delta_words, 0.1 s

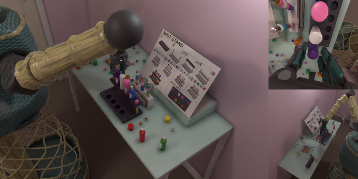R -92 934 1070, -10 98 17, -91 -2 -41, 40. Base. Camera 1901, 0 71 70, 100 0 0

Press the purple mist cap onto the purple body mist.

R left 1 near 1 close 1 B500500500
